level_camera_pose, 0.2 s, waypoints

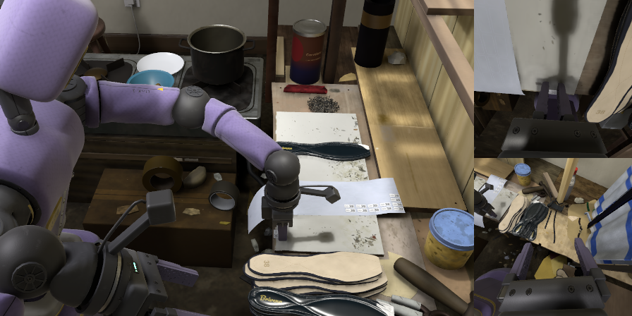R -48 451 276, 79 60 15, 36 -25 -90, 68. L 88 758 622, 6 100 0, -7 0 -100, 13. Camera 779, -1 67 75, 100 1 0
R488613319579560515536475410068 L522690405506600500493500400013

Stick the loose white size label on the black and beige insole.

R488613319579559515536474410068 L521690406506600500493500400013
